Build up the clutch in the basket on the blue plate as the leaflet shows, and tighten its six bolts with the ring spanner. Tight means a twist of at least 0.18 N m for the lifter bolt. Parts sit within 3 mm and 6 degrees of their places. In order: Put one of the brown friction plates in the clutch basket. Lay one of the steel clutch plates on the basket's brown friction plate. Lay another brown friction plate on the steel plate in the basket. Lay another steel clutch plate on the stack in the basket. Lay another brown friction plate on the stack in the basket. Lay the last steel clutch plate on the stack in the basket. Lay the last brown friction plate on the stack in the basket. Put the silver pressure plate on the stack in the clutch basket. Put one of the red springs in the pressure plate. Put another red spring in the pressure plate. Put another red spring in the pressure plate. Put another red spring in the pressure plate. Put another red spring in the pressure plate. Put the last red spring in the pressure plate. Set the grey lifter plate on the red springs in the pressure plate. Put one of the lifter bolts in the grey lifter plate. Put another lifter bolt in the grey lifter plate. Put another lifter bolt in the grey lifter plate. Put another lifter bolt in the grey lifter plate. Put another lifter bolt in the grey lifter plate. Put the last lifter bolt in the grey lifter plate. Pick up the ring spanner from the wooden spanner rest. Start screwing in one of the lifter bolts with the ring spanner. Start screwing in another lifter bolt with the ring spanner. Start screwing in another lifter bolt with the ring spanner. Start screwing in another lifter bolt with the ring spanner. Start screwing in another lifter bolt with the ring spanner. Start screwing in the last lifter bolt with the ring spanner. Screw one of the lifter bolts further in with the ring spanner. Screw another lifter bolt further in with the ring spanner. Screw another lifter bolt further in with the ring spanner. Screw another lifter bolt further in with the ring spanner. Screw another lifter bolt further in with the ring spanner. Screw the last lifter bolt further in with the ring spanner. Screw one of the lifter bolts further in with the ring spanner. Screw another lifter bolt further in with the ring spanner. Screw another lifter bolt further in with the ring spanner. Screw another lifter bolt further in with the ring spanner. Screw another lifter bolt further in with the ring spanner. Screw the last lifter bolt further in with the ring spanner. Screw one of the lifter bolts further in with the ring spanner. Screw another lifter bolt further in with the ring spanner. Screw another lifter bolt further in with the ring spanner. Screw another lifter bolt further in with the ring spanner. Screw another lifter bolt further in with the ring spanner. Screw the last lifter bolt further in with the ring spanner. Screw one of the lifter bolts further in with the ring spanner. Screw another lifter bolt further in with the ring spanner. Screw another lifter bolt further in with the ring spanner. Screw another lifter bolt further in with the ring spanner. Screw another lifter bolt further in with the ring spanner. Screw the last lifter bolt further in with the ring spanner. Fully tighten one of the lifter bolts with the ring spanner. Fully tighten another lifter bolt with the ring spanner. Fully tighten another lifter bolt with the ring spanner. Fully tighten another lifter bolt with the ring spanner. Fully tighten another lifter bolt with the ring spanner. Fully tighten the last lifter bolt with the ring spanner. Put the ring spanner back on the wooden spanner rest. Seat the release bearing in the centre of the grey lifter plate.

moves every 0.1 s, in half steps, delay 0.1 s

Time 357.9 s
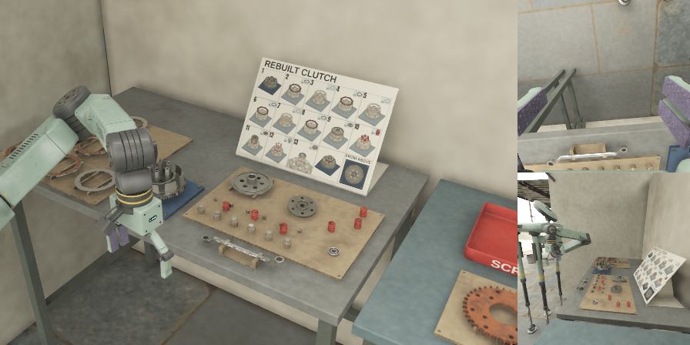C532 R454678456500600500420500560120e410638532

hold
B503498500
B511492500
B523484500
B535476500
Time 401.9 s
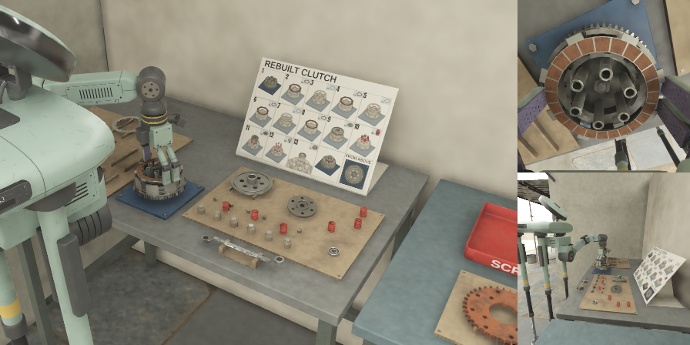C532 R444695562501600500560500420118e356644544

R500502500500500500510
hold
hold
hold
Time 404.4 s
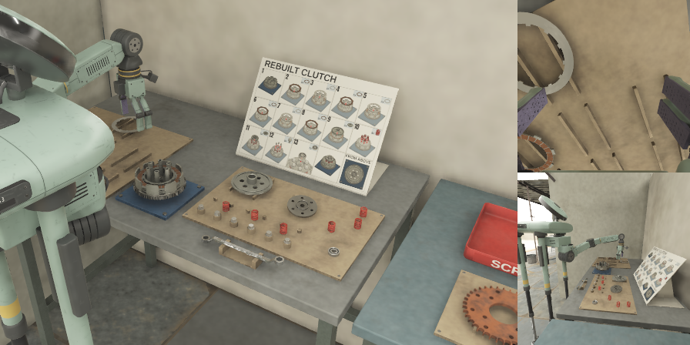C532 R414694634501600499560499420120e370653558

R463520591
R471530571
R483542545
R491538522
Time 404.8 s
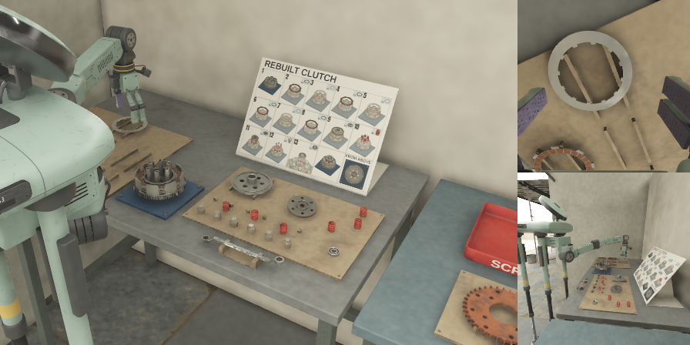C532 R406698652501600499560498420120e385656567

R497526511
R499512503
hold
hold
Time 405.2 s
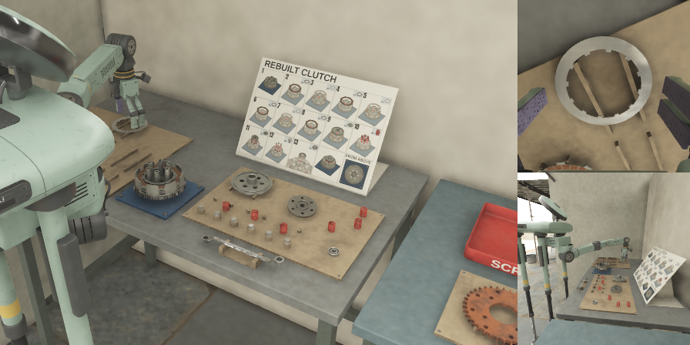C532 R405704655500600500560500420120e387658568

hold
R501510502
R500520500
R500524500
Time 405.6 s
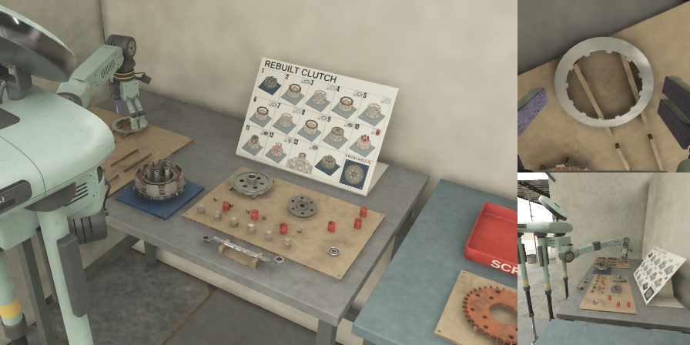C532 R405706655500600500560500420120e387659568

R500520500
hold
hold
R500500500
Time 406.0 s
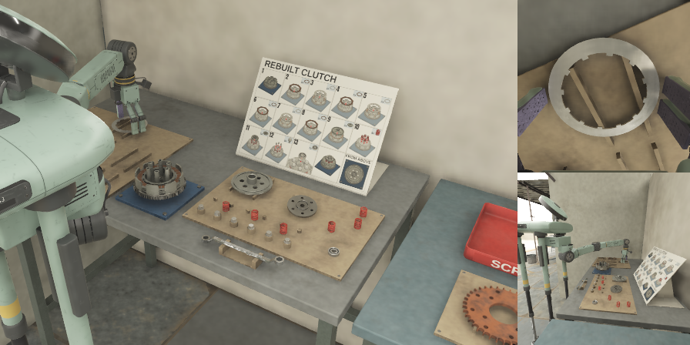C532 R405709655500600500560500420120e385661568

R500500500500500500489
hold
hold
hold
hold
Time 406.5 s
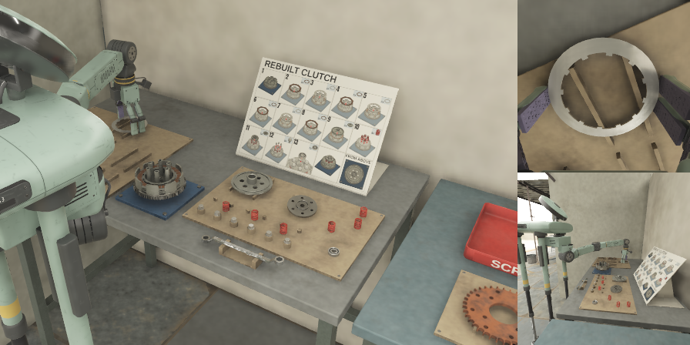C532 R405709655500600500560500420113e385661568

hold
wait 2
R502492499
R502478499
R505464488
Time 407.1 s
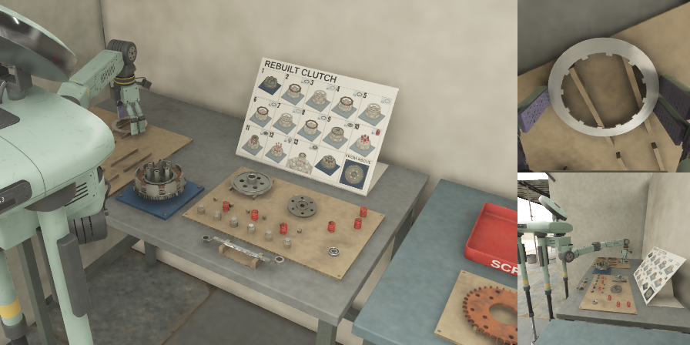C532 R405708655500600500560500420112e386660568

R511454469
R522456446
R531466421
R539474406499502498500
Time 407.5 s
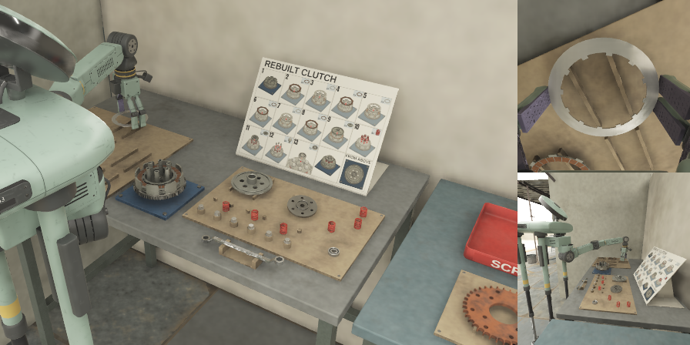C532 R408700649500600501560501420112e380656564

R543476399
R544474398
R543474399
R543476399
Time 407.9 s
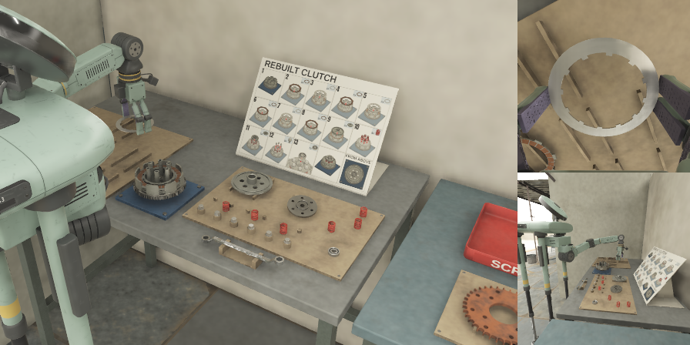C532 R416695629500600501560501420112e366652556

R543476399497502499500
R543476399
R541474400
R542476398
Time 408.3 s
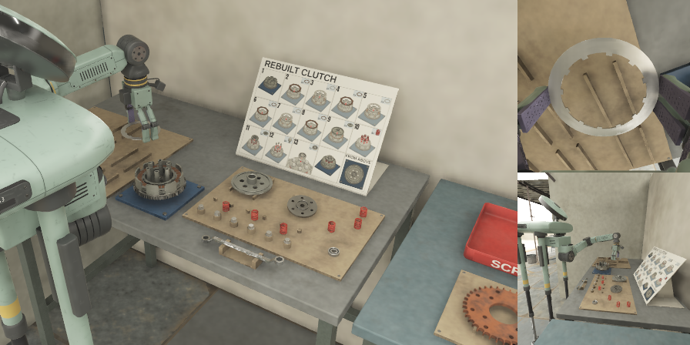C532 R425690609500600501559501419112e359649549

R544480398
R544486401e495488489
R543492399
R542498402497502499500
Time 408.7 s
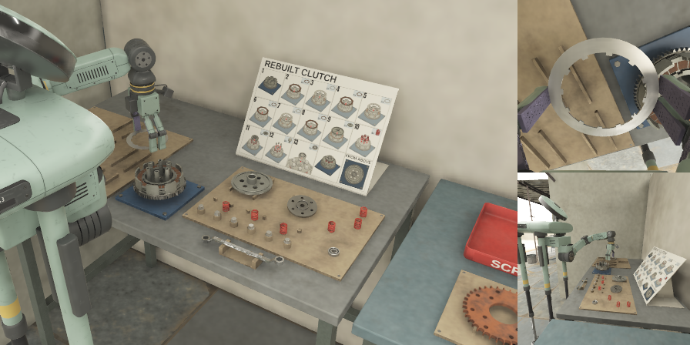C532 R433686588500600501559501419112e356645545

R542500406
R537500418
R530500431
R519504454
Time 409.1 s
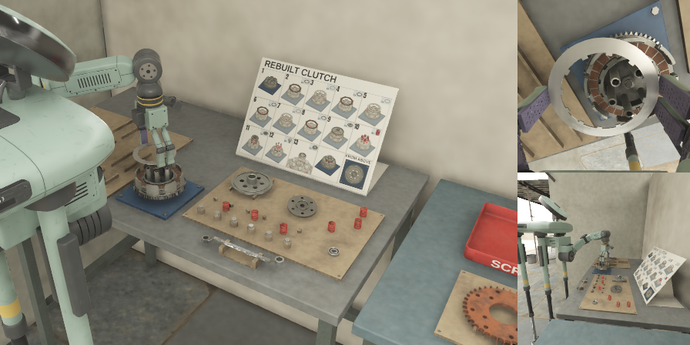C532 R441686569500600501558501419112e356642543

R512508476
R506510490
hold
hold
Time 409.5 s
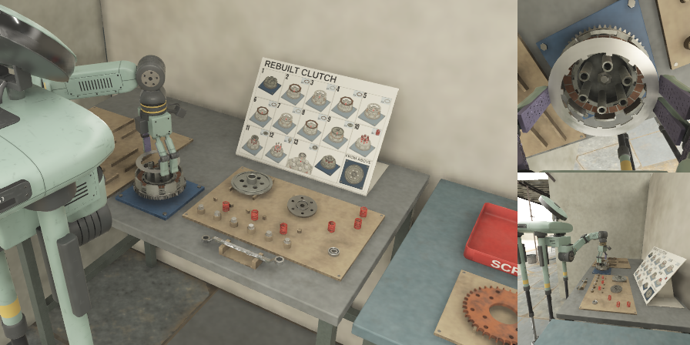C532 R444687563500600500558500419112e357641544

hold
R500512500
R500524500
R500530500
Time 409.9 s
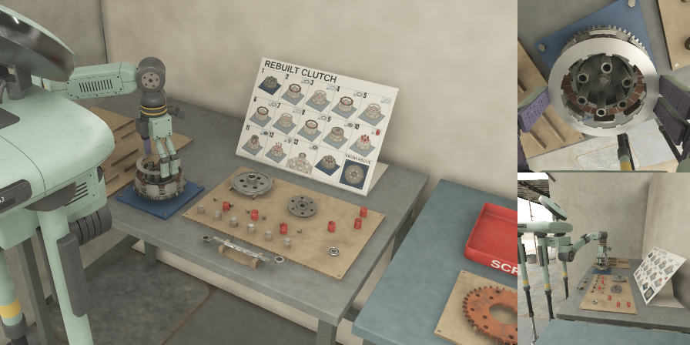C532 R444690562500600500558500419112e357642544

R500526500
R498520501
R498514501
R500506500
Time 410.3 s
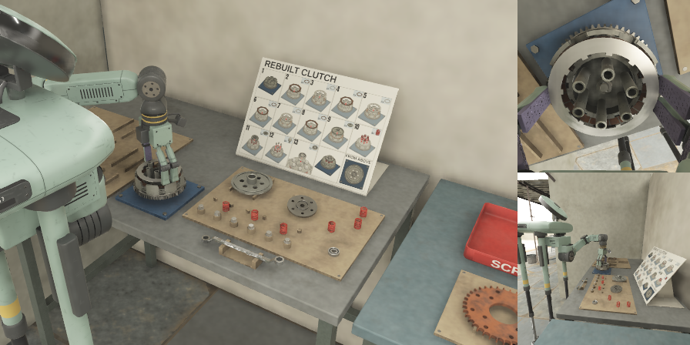C532 R444695563500600500558500419112e356644544

R500502500500500500510
hold
hold
hold
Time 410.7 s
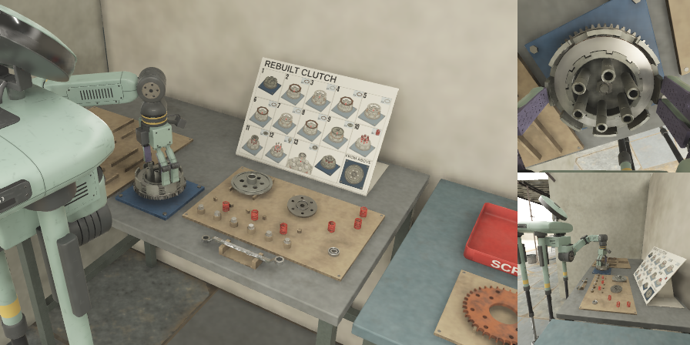C532 R444695563500600500558500419120e356644544

hold
hold
R500484500
R499468503
R485458514500498500500
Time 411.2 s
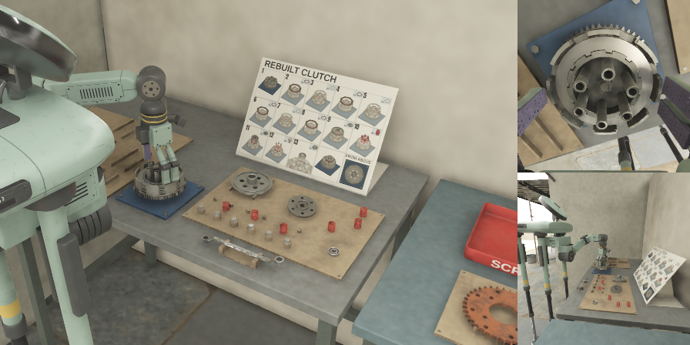C532 R444693563500600500558500419120e356644544

R467462528500494500500
R442478548500492500500
R423492564500490500500
R412502574500486500500
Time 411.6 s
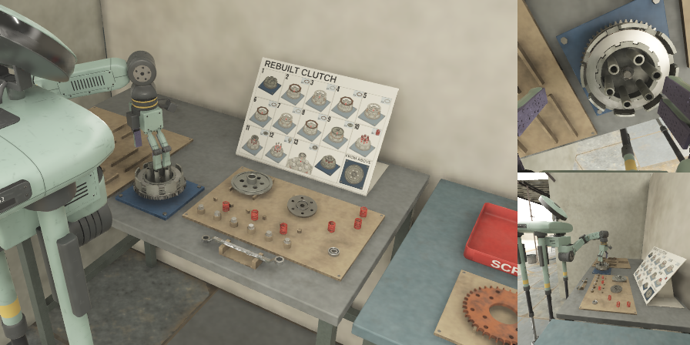C532 R436687570500600500562500421120e353643541

R412504574501486502500
R411508577501486502500
R411512577501484502500
R412514574501484502500
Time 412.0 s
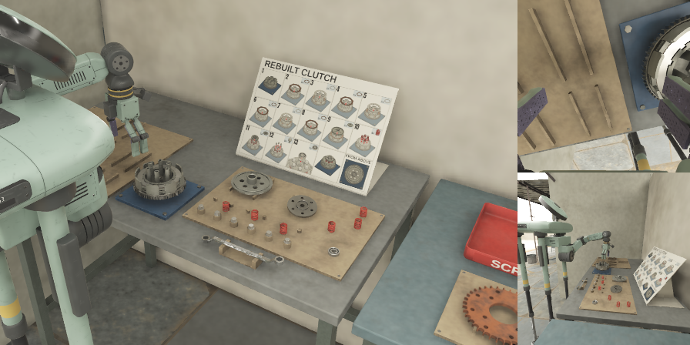C532 R415688587501600500570499429120e345649534

R412514574501484502500e492484480
R410514578501482502500e496482484
R411514577503482501500e501492497
R411516577503484501500
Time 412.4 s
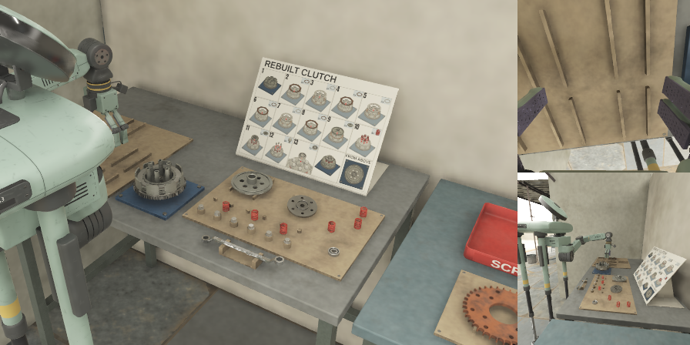C532 R399690601500600499578499437120e344647532

R411514577503484501500
R413514576501484502500
R414514578501484502500
R414516578501484502500
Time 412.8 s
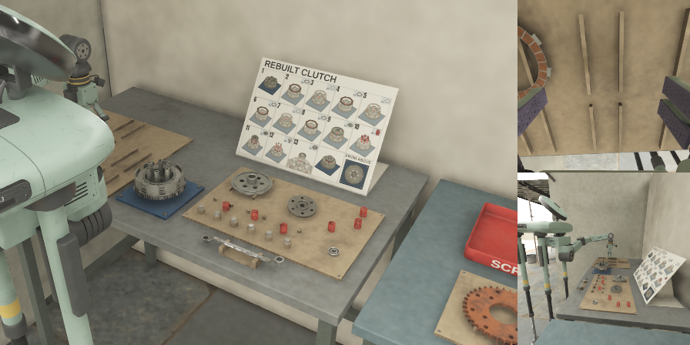C532 R379694618501600499585499447120e346650536

R411514577503482501500
R417516574503484501500
R425518568504486503500
R445530551502490504500
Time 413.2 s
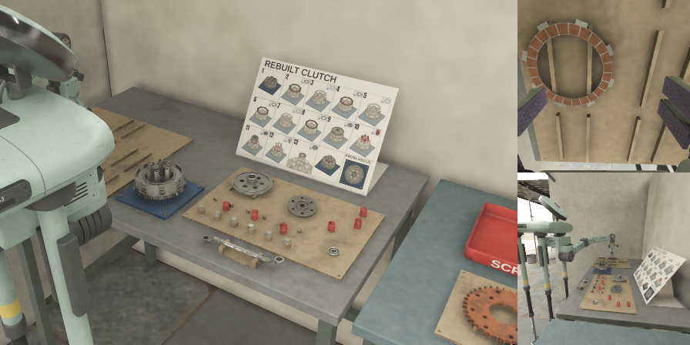C532 R363696631501600499590498456120e351652543

R464540534502492504500
R484536517
R495526507
R501512502
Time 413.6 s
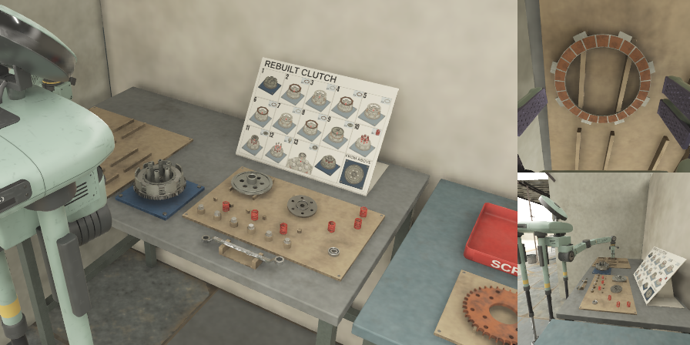C532 R357703637500600500592500460120e355656548

R503504501
hold
hold
R500508500502500504500
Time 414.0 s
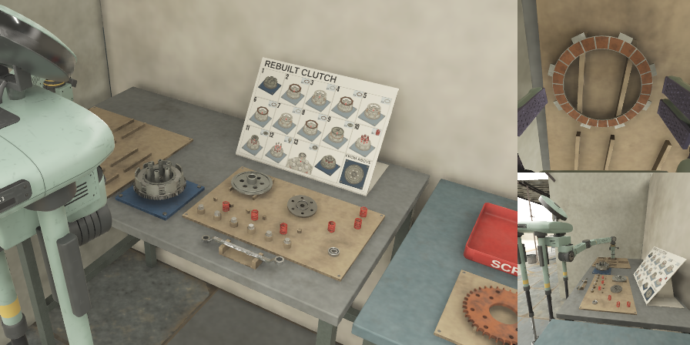C532 R357704637500600500592500460120e354657548

R502516499504500507500
R502522499504500507500
R502518499
R498514501
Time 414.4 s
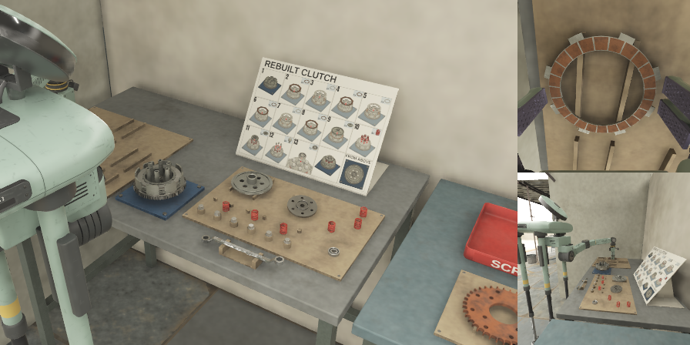C532 R357708637495600502592505461120e353657547

R496508502
R496506502497498495500
R500504500495500491500
R502504499496500493500
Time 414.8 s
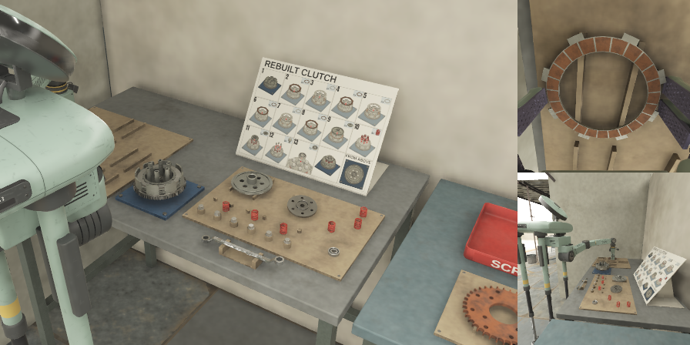C532 R356709637498600501592502461120e353659547

hold
hold
R500498500500500500494
hold
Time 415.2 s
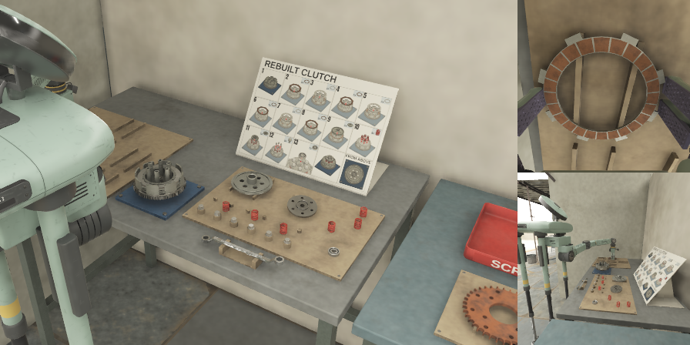C532 R357710637500600500592500461120e353659548

hold
R500500500500500500504
hold
hold
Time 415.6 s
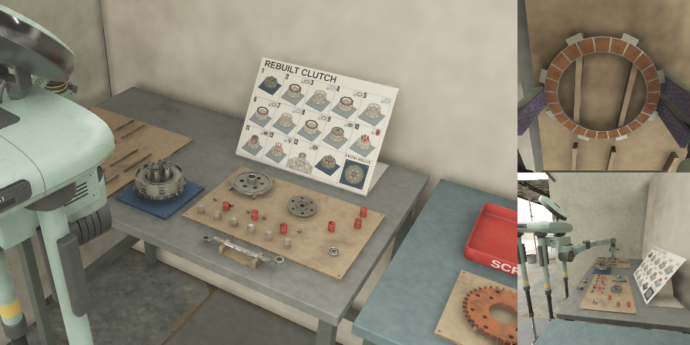C532 R357709637500600500592500461118e353659548

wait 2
R500498500
R500484500
R504468498
R517458485500498500500
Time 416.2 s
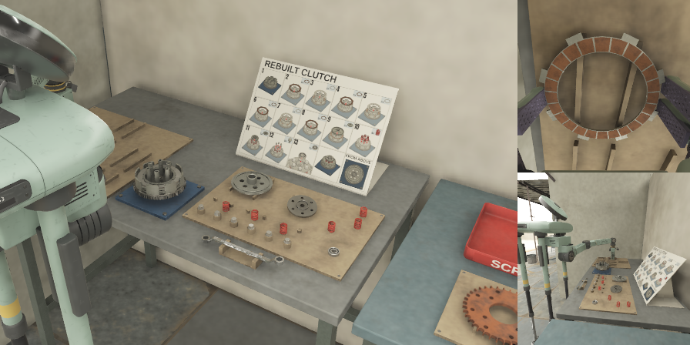C532 R357707637500600500592500461118e354659548

R535458468500496500500
R559464449500494500500
R575472437500494500500
R583478430499492498500
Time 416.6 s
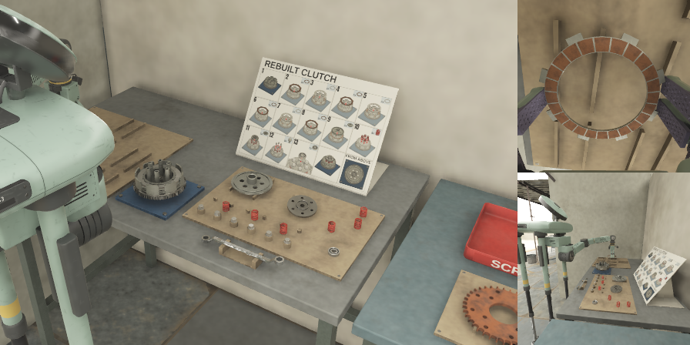C532 R366700630499600501593501464118e350654543

R584478427499492498500
R584480427496492497500
R586478427497492499500
R587478428499492498500
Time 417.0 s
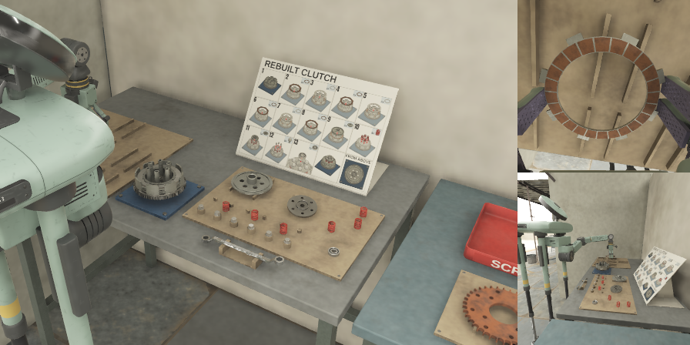C532 R383695615499600501595501469118e345650535

R586478427499492498500
R587478428498492496500
R587478428497492499500
R587478428497492499500
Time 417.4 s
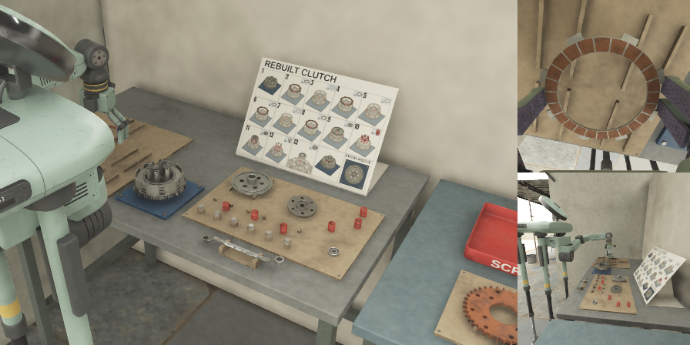C532 R400691600500600501597501475118e344645530

R587478428499492498500
R588482426499492498500e513484507
R588484426499492498500e515508526
R589490425497494499500e519508533
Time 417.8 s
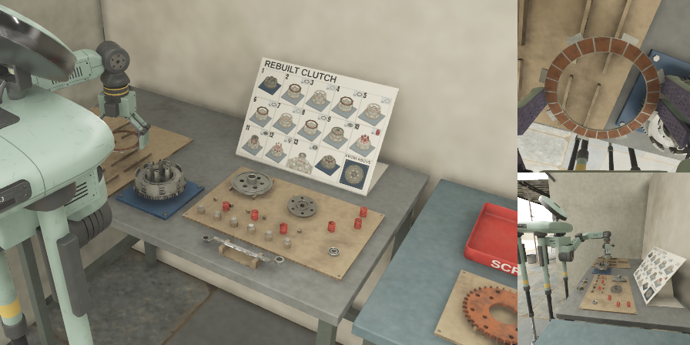C532 R418687585499600501598501480118e346639530

R587496428497494499500
R584498432e529494535
R577498436499496498500e531510543
R565500446499496498500e530504536
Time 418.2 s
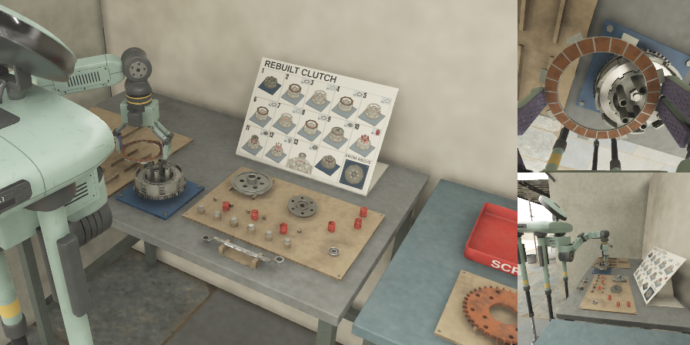C532 R435686570499600501599501484118e352638536

R551502458
R532506475499498498500
R518512486
hold
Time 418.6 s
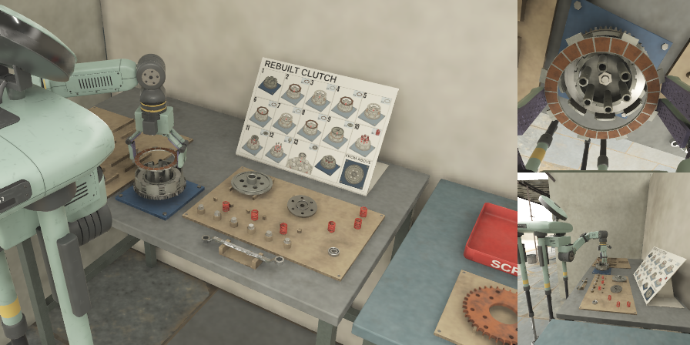C532 R444687563500600500599501486118e357638542

hold
hold
R500512500
R500526500
R502532499
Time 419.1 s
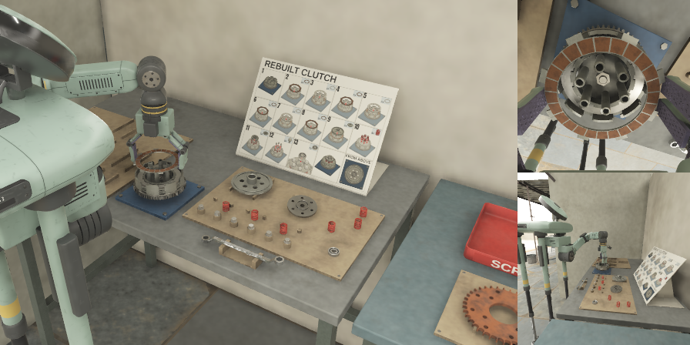C532 R444688563500600500599500486118e357638542

R502530499
R500522500
R500516500
R500508500
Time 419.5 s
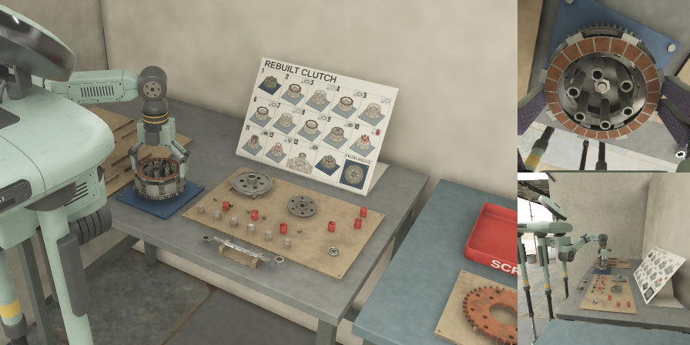C532 R445695562500600500599500486118e357641543

R500502500500500500510
hold
hold
hold
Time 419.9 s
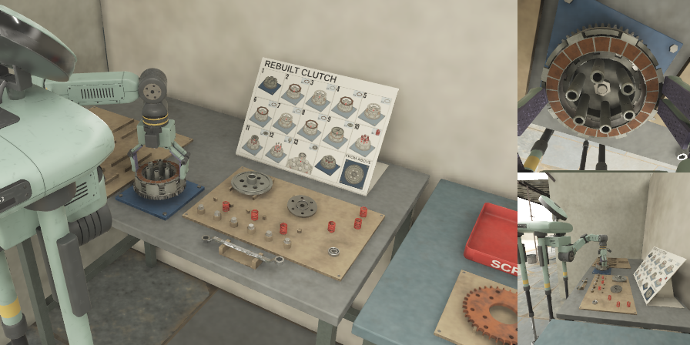C532 R445695562500600500599500486120e357641543

hold
hold
R500484500
R503468501
R517458502
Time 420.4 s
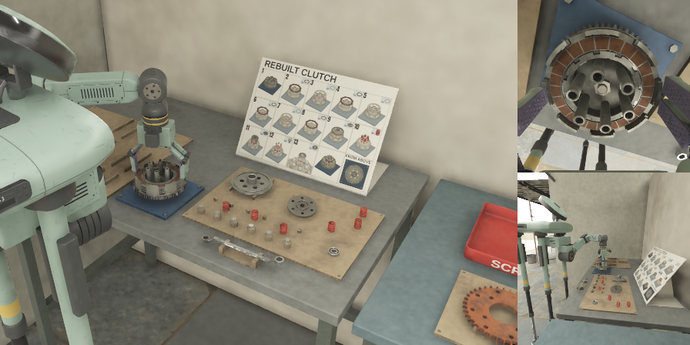C532 R445694562500600500599500486120e357641543

R534460505e533484521
R565472512e561504554
R591490516e585508569
R608502518e601496565
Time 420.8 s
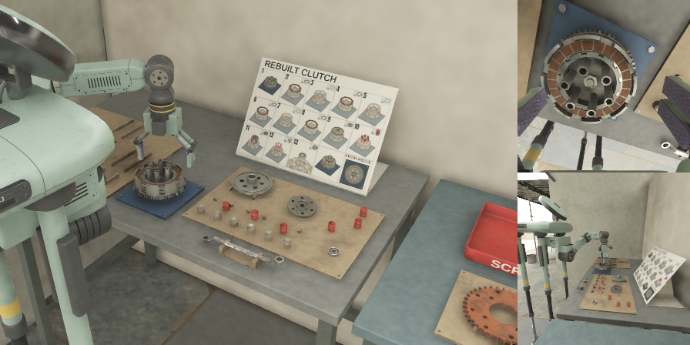C532 R454686564500600500599500486120e368639552

R611504519e605504561
R610508518e607522560
R608516518e605520547
R608520518e602508533
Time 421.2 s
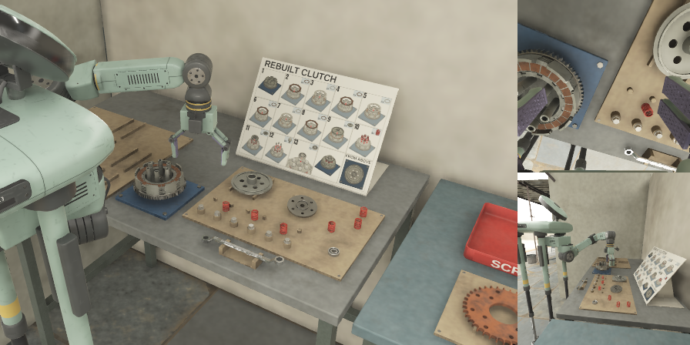C532 R474687567499600500599501486120e385640561

R608520518e603506526
R602522519
R592526518
R567534513
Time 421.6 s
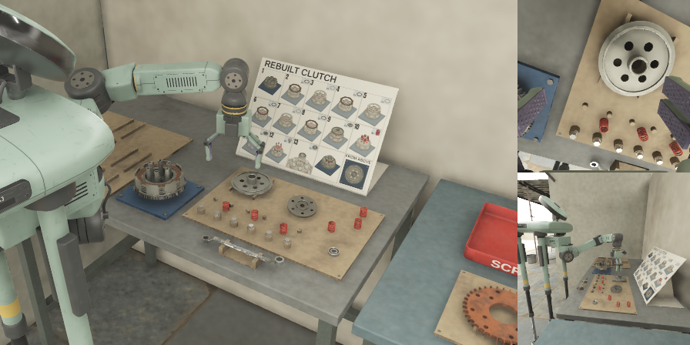C532 R495691571499600499599501486120e407642567

R539542507
R518538504
R506526504
R501512502
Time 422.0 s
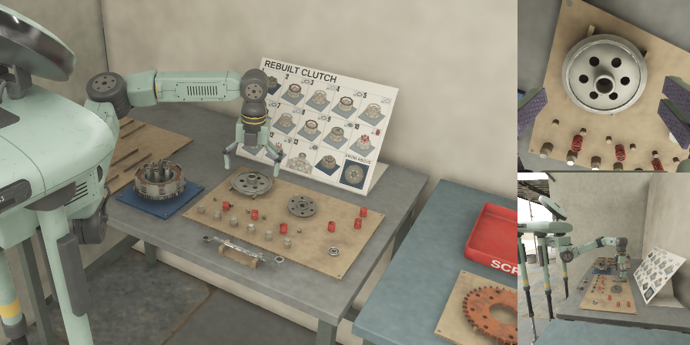C532 R506699573499600500599500486120e416646569

hold
hold
hold
R499510498
